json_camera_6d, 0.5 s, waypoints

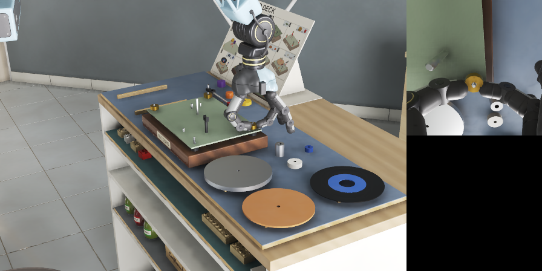R 137 -20 1729, 4 90 43, 95 -17 27, 14, tips 0 -20 156, 30 97 176, 0 17 158, -30 94 176. Base. Camera 795, -4 -90 -42
{"arm": {"position": [0.137, -0.020, 1.729], "rotation": [-0.319, -0.394, 0.862, 0.947, -0.168, 0.273], "gripper": 0.014, "thumb": [0.000, -0.020, 0.156], "index": [0.030, 0.097, 0.176], "middle": [0.000, 0.017, 0.158], "ring": [-0.030, 0.094, 0.176]}, "base": [0.000, 0.000, 0.000]}

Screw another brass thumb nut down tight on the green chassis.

{"arm": {"position": [0.137, -0.020, 1.730], "rotation": [-0.321, -0.392, 0.862, 0.946, -0.169, 0.276], "gripper": 0.000, "thumb": [0.000, -0.003, 0.146], "index": [0.030, 0.095, 0.176], "middle": [0.000, -0.010, 0.142], "ring": [-0.030, 0.094, 0.176]}, "base": [0.000, 0.000, 0.000]}
